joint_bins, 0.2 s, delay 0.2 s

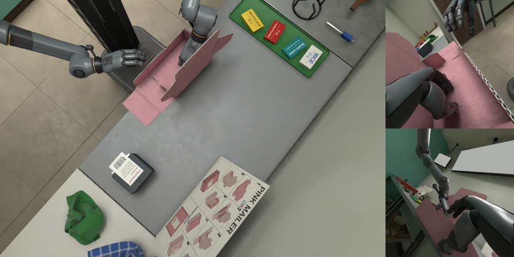R joints -35 47 -32 112 -8 31 22, 334 -133 77, 50 56 -66, 45 48 75, 68, tips 17 5 124, 27 89 125, 6 89 125, -16 90 121. L joints 46 46 -78 101 72 -35 -24, 476 20 19, 1 0 -100, -14 99 -1, 29, tips 17 -25 123, 26 -71 124, 6 -71 124, -15 -72 121. Torso joints 805. Base. Camera 767 -299 1011, -8 11 -99, 77 64 1

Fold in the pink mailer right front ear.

149 133 126 113 133 135 138 183 128 128 128 128 128 128 128 128 128 128 128 128 128 128 128 128 129 128 127 84 128 128 128 128 128 128 128 128 128 128 128 128 128 128 128 128
